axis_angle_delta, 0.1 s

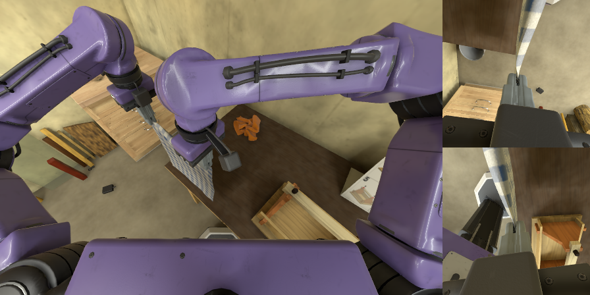R 294 42 386, 0 0 -100, 76 -65 1, 2. L 443 220 386, 0 0 -100, -76 65 0, 2. Base. Head 0 56. Camera 121 1 711, 56 0 -83, 1 -100 0

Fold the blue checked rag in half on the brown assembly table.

right position: 1.9 -1.6 -1.3; rotation: -0.21 0.58 -0.79 0.1; gripper: 0.1
left position: 1.9 -1.6 -1.3; rotation: 0.40 0.10 -0.91 0.1; gripper: 0.1
base: 0.0 0.0 0.0
